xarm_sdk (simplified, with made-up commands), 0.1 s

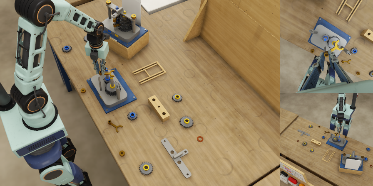R 376 149 202, -1 0 -100, 71 -70 -1, 17. Base. Camera 86 -751 1301, 29 50 -81, 87 -50 0
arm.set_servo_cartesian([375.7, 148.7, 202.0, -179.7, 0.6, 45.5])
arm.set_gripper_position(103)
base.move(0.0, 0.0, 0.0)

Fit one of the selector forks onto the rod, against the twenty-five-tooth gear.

arm.set_servo_cartesian([366.3, 149.4, 197.5, -179.7, 0.5, 45.3])
arm.set_gripper_position(0)
base.move(0.1, 0.0, 0.0)
